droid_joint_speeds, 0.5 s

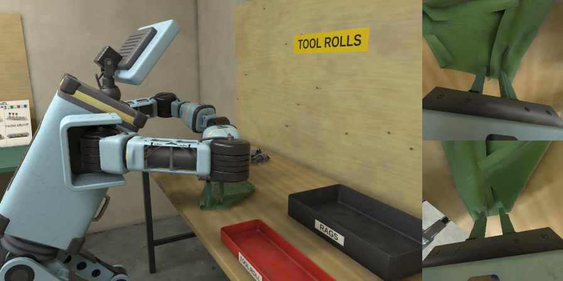R joints 120 41 -94 120 86 -86 14, 434 -151 36, 1 1 -100, 91 -42 0, 28. L joints 127 15 -104 87 97 -78 -45, 532 39 35, -1 0 -100, -91 42 1, 29. Torso joints 345. Base. Camera 11 -1136 501, 37 90 -24, 92 -39 -2

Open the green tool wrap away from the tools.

[-0.06, 0.00, -0.04, -0.01, -0.08, 0.05, 0.00, 0.74, -0.04, -0.01, -0.05, 0.00, -0.03, 0.06, 0.01, 0.74, 0.000, 0.000, 0.000, 0.000]
